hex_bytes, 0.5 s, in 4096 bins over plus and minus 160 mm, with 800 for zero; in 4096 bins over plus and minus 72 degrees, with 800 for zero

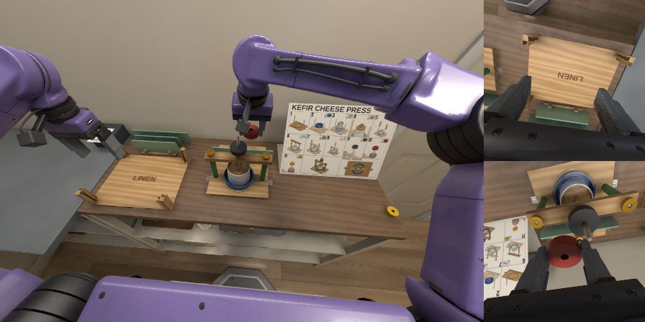R 28 316 377, 3 97 25, -100 1 8, 47. L -390 333 301, 0 100 0, -100 0 7, 94. Base. Camera 604, 0 78 63, 100 0 0

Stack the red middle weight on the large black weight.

7E2974797800800800973800804801800800800010800800800
